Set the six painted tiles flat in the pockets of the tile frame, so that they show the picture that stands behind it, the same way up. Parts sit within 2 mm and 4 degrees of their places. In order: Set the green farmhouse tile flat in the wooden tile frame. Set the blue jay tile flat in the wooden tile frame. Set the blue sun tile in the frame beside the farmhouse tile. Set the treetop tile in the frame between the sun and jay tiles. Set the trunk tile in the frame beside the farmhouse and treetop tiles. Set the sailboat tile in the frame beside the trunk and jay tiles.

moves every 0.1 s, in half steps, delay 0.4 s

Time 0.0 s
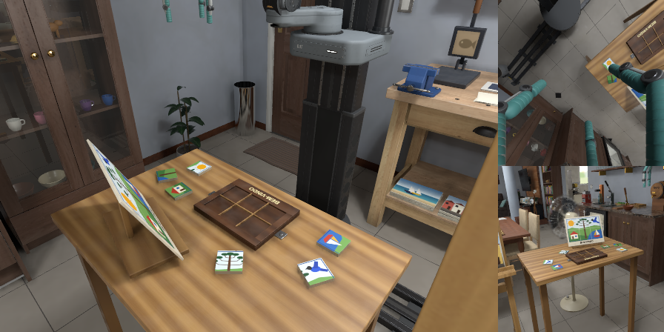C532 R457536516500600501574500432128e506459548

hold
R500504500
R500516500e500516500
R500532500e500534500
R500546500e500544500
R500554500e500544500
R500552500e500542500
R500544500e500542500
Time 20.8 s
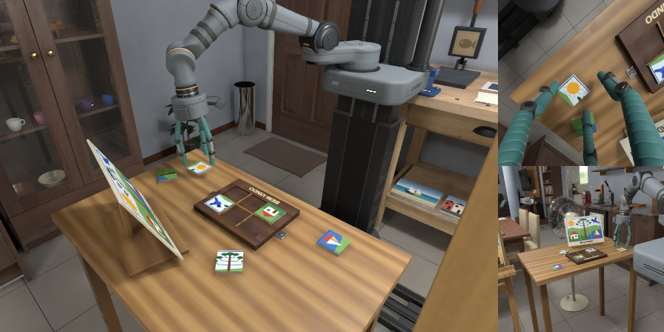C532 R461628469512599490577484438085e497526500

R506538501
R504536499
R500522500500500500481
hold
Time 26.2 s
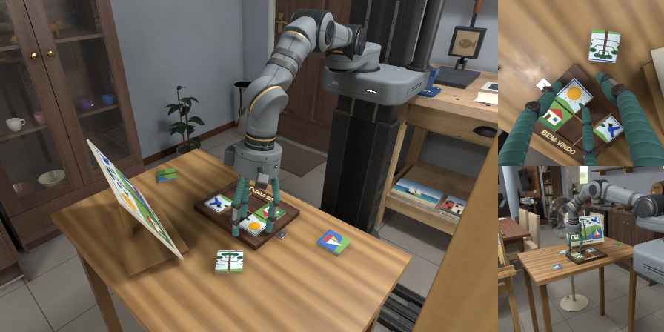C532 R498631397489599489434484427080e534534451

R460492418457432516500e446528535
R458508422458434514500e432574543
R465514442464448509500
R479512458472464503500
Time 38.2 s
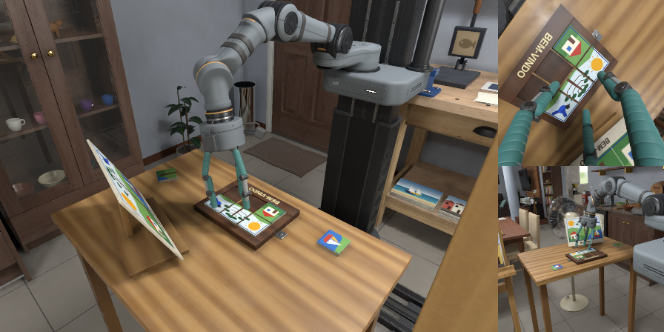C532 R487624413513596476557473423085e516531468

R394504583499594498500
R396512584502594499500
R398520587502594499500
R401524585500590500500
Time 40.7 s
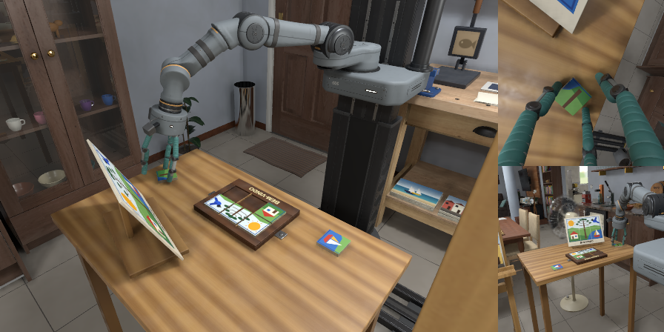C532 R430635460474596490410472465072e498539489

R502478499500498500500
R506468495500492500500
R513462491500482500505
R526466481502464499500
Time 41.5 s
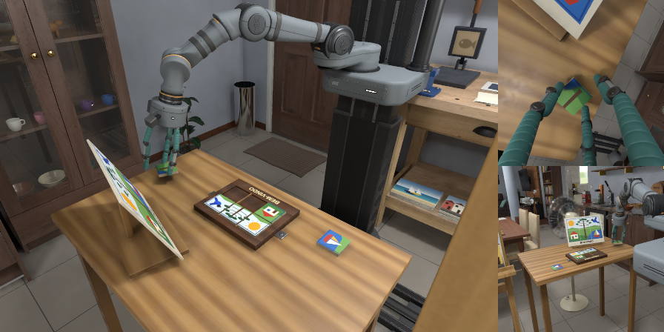C532 R432628458475596487415472456068e499534490

R568490460502412499500
R569490462502410499500
R572492462503410500500
R571494465503410500500
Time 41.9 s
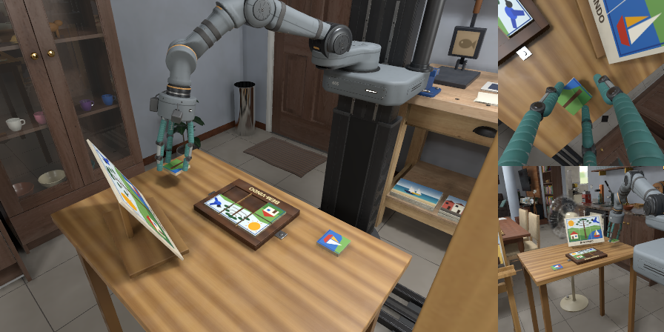C532 R444623451485596478450473417068e502525490

R571496468501410502500
R569498472501410502500
R567500473501412502500
R565504474501412502500
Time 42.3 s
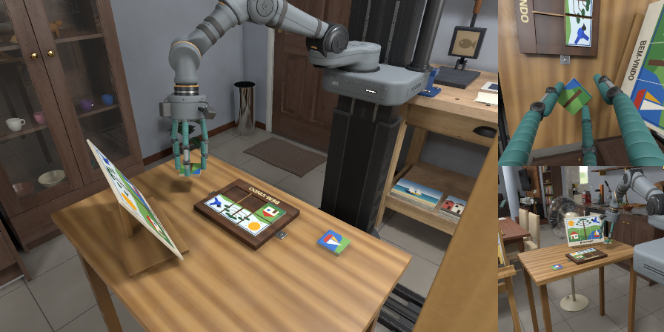C532 R459621443500597475512475404068e503523489

R567506476501410502500
R563506478500410500500
R561508478498410501500
R559510479498412501500
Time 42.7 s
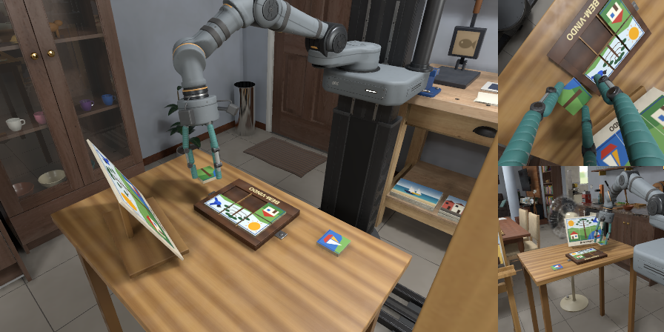C532 R473621437514597481569476432068e506525484

R556512479500412503500
R553512478500412503500
R551512478498412501500
R544512482498422501500
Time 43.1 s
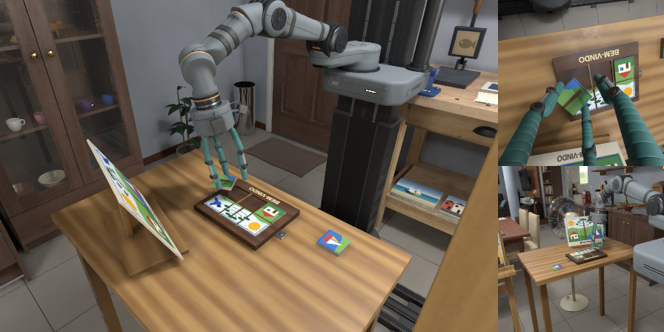C532 R487622432523597493597477490068e510529476

R535512484498436501500
R525508489500456500500
R512504493500474500500
R505502496499488498500
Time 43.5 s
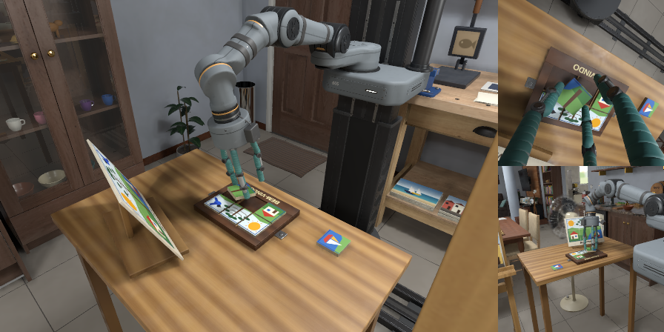C532 R498625427522597507583478551068e516534467

hold
hold
hold
R501508502
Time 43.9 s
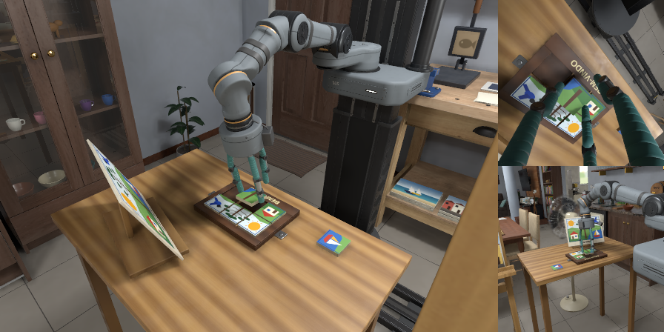C532 R503626425519597512565478573068e521536462

R501516502499500498500
R501520502
R501518502
R501510504
R500502507
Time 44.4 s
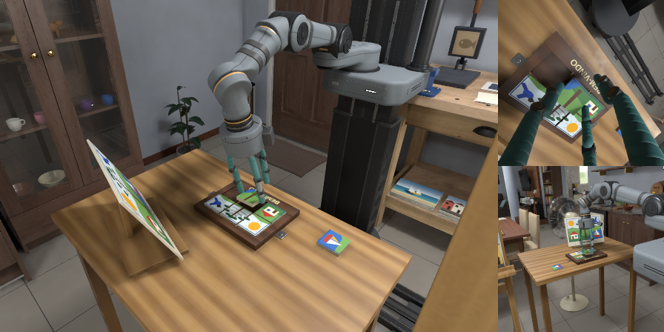C532 R503627425519597512564478573068e521536462

R499500506
R500502503502500499500
hold
R501504502503500500510
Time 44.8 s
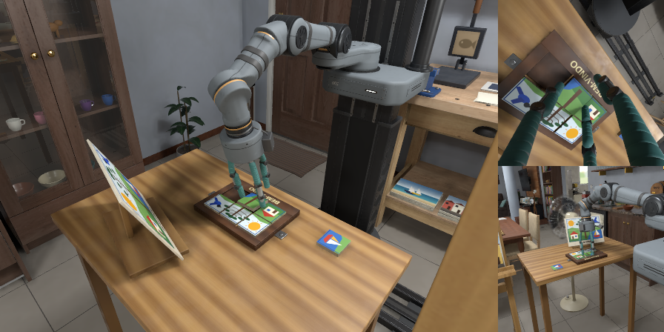C532 R503631426520597512564478574068e521538462

R501502502501500502509
hold
hold
hold
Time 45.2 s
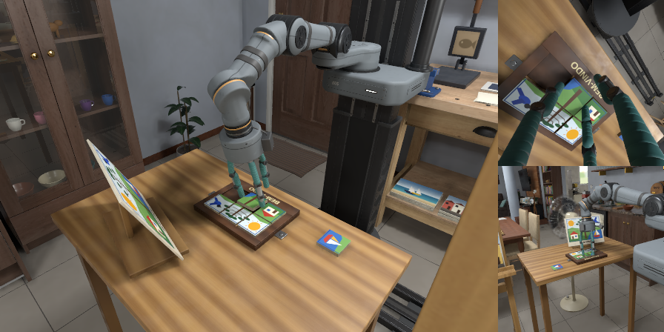C532 R503631426520597512564478574068e520538462

hold
hold
R500492500499500498508
R502484499
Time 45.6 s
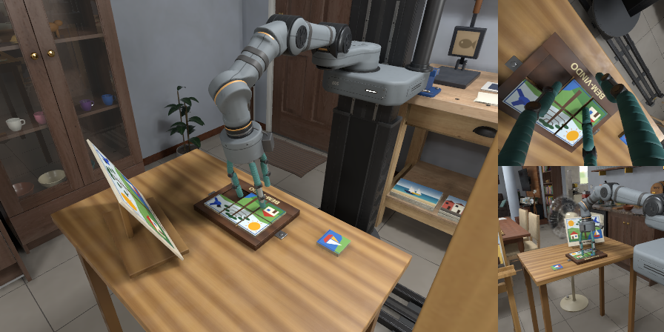C532 R503631427520597513564478574077e521538462

R508476494500500500500
R521472485501500502500
R540468470500500503500
R559470459498500504500
R577474449499502506500
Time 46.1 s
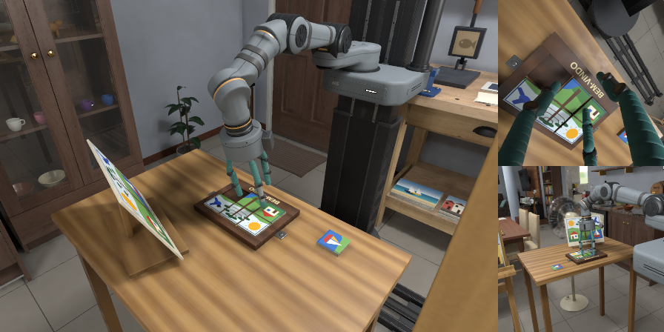C532 R503629426520597512564478574084e521537462

R588482438499502506500
R593494434498500507500e563496464
R595504433498500507500e565506467
R591516435498500507500
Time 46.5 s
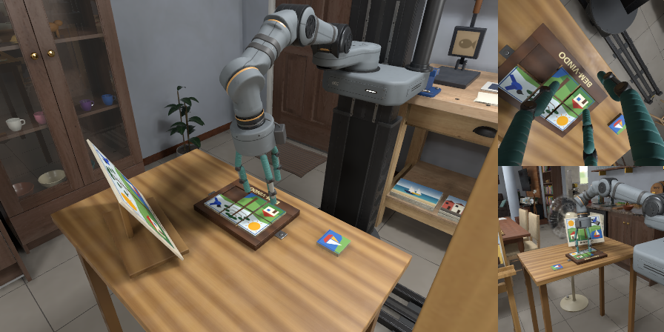C532 R511623421518598511564479574085e527531460

R590524437498500507500
R582530442496500505500
R566528451496500505500
R545520467
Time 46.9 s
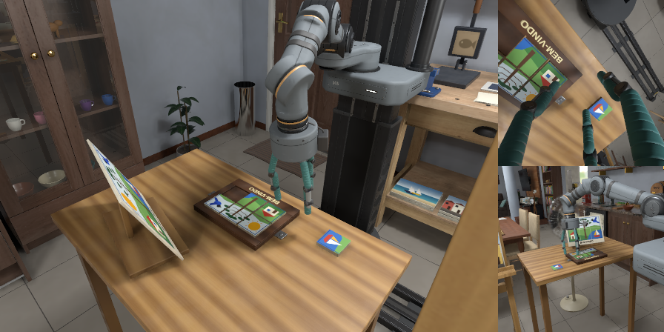C532 R530621407513599510566484573085e540529452

R527512480498502501500
R510506490
hold
hold
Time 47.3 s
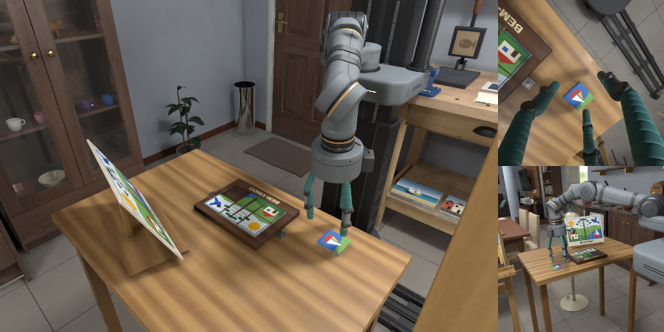C532 R548627395509599509567488574085e553535444

hold
R499512498498498501500
R494524499
R494528499
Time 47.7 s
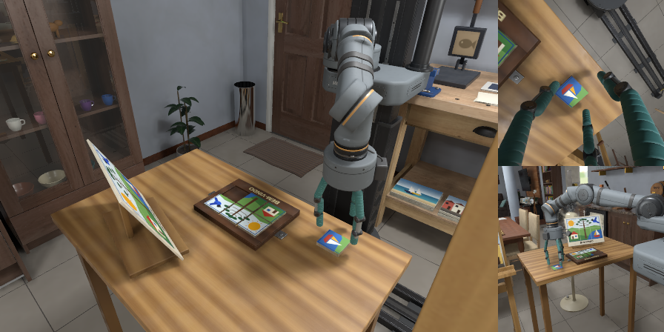C532 R551629393508599508567489573085e556537442

R494524499
R499518498498500501500
R500510500498500501481
R500506500
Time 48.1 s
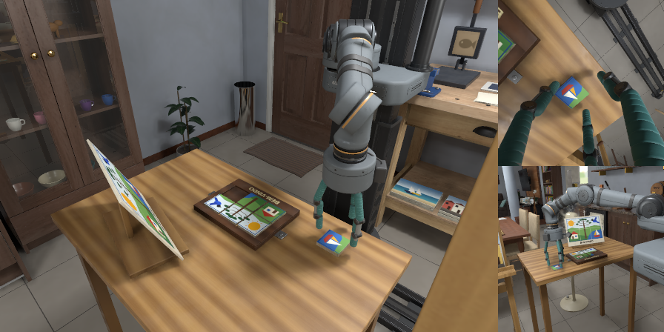C532 R551631392507599508567489574085e556539441

hold
hold
hold
hold
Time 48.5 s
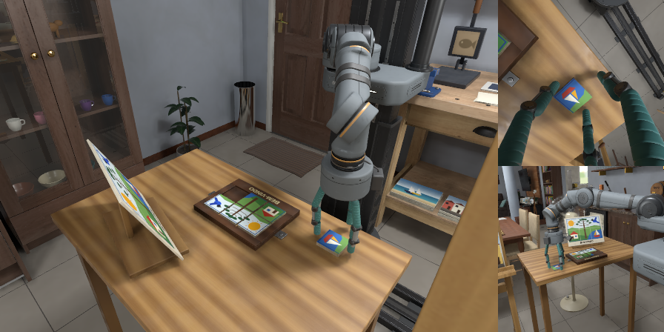C532 R551635392507600507567490574085e556541441

R500498500500500500494
R500488500
R498478501500502500500
R493466508500506500500
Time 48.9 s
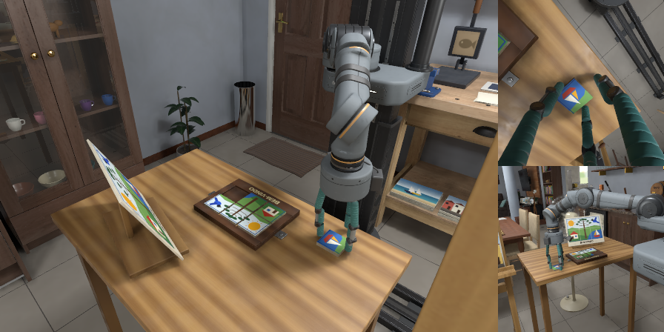C532 R550635392507600507567490574068e556541441

R483460515500514500505
R465460526499530498500
R446464537497544500500
R428470550497558500500e444454559
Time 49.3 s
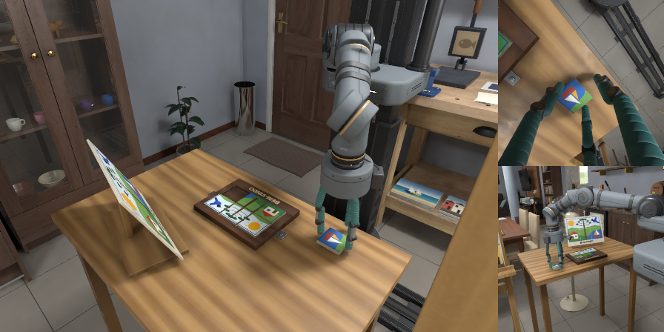C532 R550633392507600507567490573068e556540442

R417474559497568500500e439458565
R412482562497572500500e439464565
R412490560497572500500
R409500559497572502500
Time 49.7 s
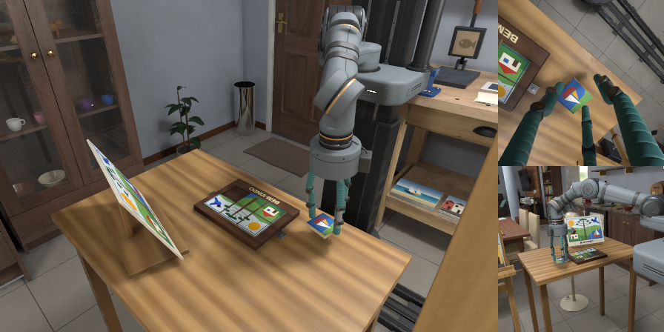C532 R543625397508600504581491558068e550530448

R405506560498572504500
R405512560500570503500
R405516557500570503500
R413520551500562503500
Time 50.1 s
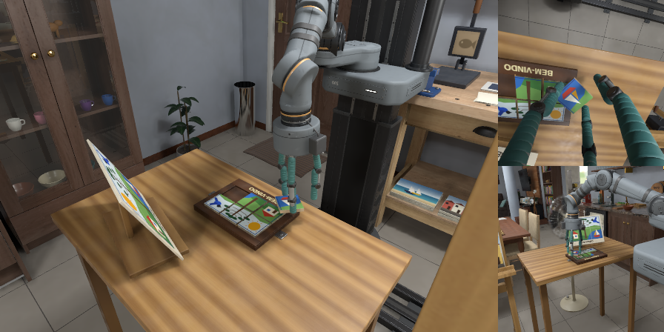C532 R525621410508600497599493510068e537522462

R429518542500550503500
R450512529500536503500
R469506518500522503500
R486502508500510503500
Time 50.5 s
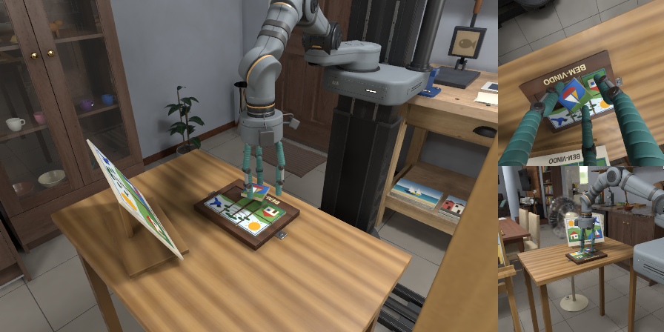C532 R505624422503600493591494458068e526520472

hold
hold
hold
hold
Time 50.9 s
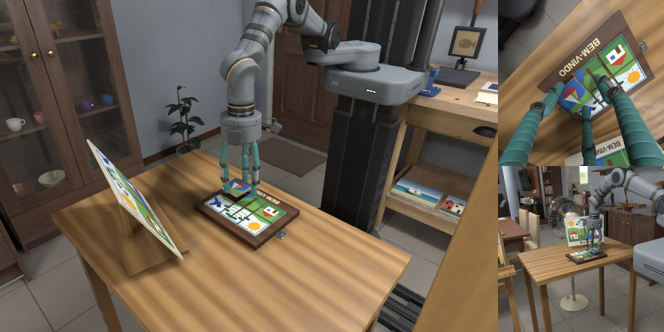C532 R493626429499600492575495434068e521521476

hold
R502500499
hold
hold
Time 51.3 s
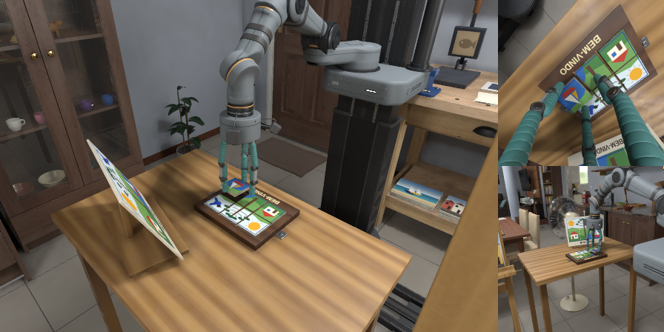C532 R493627430499600492574496433068e521521476

hold
R500510503501500502500
R498520504
R498522501503500500500
R500518500
R504510499
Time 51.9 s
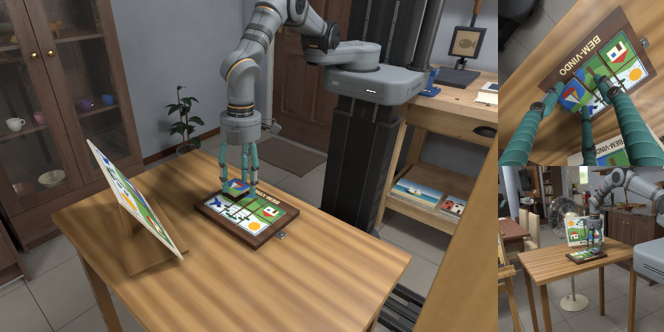C532 R493627429498600492574496433068e521521476

R508504501
R507502502496500498500
R503502500495500494500
R500504500495500494500
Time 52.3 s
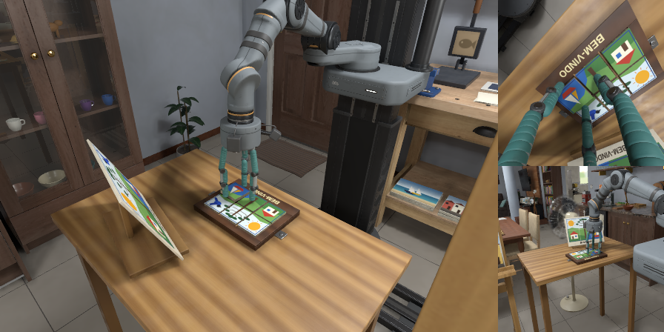C532 R493631430498600494574497433068e520523475

R500504500495500494510
R500502500498500497509
R502500499499500498500
hold
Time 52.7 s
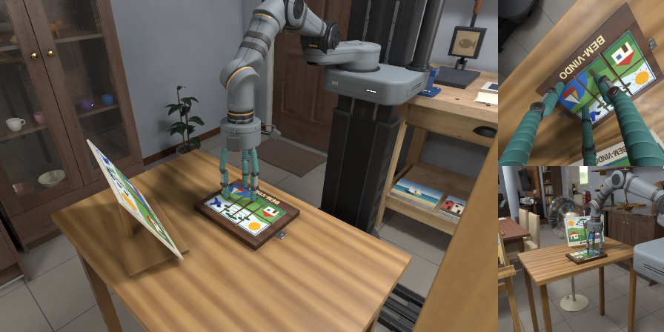C532 R493632430501600491575494434068e520523476

R498500501
hold
hold
hold
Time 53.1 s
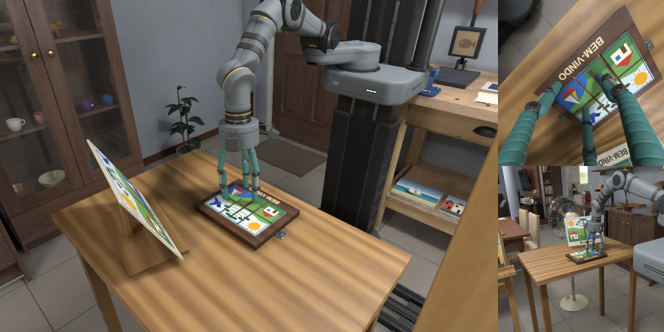C532 R493632430503599489574491434077e518524477

R500490500
R501480502
R502474503
R506468505
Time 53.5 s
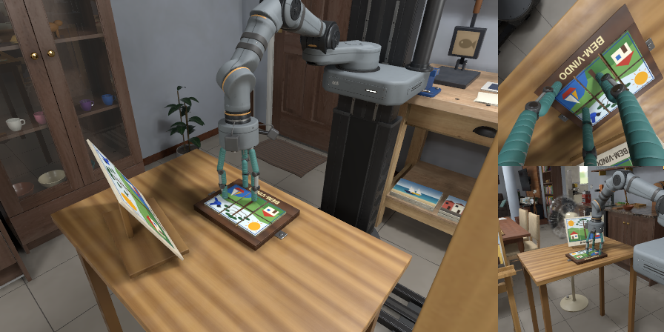C532 R493632430503599489574491434077e518524477

R516446515
R529424529
R542412544e535426554
R549416551e539430563
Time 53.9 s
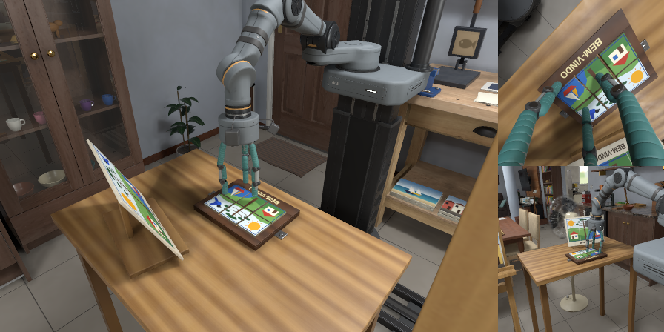C532 R493628430503599489574491434077e519522478

R542438544
R529462529
R514484512
hold
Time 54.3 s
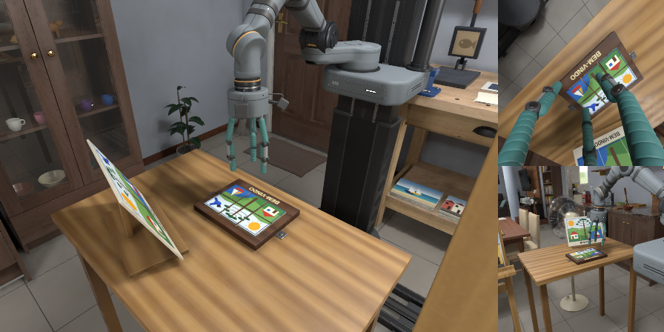C532 R500612437502599489574491434077e524509486

hold
hold
hold
hold
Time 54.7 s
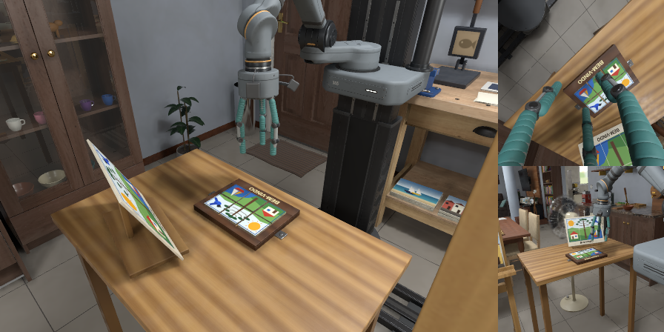C532 R505605443502599489574491434077e529501494

hold
hold
hold
hold
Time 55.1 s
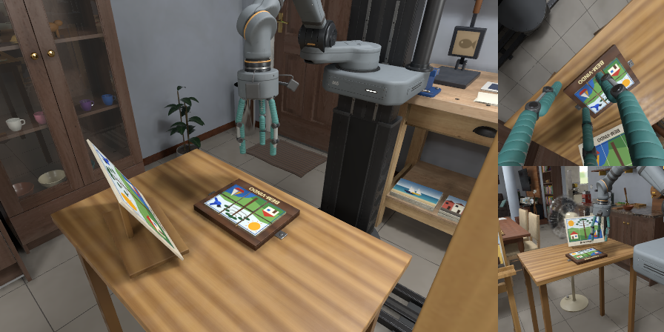C532 R505605443503599489574491434077e529501494

hold
hold
hold
hold
